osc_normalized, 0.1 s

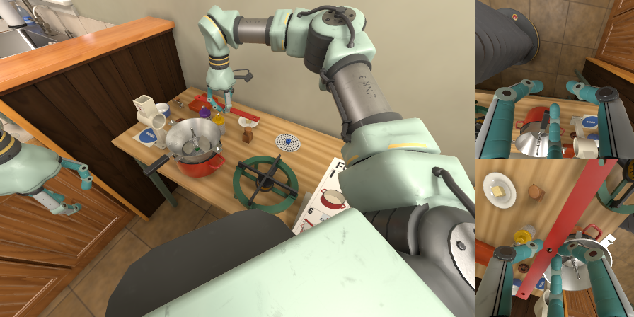R 600 -197 227, -1 0 -100, -57 82 0, 20, tips 0 -29 147, 12 7 144, -8 8 144. L 400 244 249, 0 0 -100, 28 96 0, 43, tips 0 30 146, 25 -15 146, -26 -15 147. Base. Head -24 52. Camera 96 -30 604, 56 -25 -79, -41 -91 0

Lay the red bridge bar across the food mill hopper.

[-0.014, 0.142, -0.027, -0.002, 0.000, -0.026, 0.94, 0.000, 0.000, 0.000, 0.000, 0.000, 0.000, 0.000, 0.000, 0.000, 0.000, 0.000, 0.000, 0.000, 0.000, 0.000, 0.39, 0.000, 0.000, 0.000, 0.000, 0.000, 0.000, 0.000, 0.000, 0.000, 0.000, 0.000, 0.000, 0.000, 0.000]
